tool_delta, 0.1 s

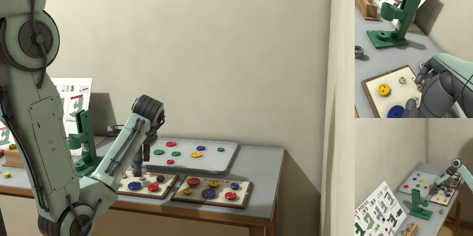R -168 530 1084, -11 99 -5, -21 2 98, 24, tips 22 26 129, 22 86 131, 8 52 88, -13 49 78. Base. Camera 568, -2 32 95, 100 7 0

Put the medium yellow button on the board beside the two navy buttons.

R489546497498508514501t500501500i500499500m500500501r500500501 B500500500
